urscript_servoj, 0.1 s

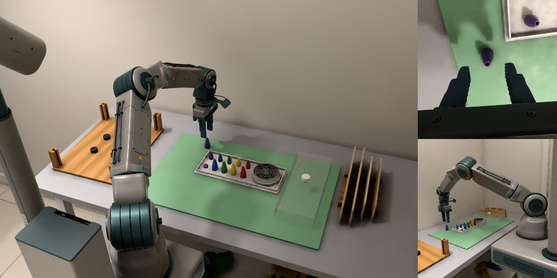R joints -32 56 -41 73 36 65 79, 680 104 84, -1 -1 -100, -100 2 1, 43. Torso joints 530. Base. Camera -516 -505 1026, 72 36 -59, 42 -90 -4
servoj([-0.5557, 0.9724, -0.7184, 1.2694, 0.6360, 1.1326, 1.3812])
rq_move(156)
set_torso([0.530])
set_base([0.000, 0.000, 0.0000])

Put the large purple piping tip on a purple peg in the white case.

servoj([-0.5500, 0.9835, -0.7094, 1.2713, 0.6472, 1.1184, 1.3820])
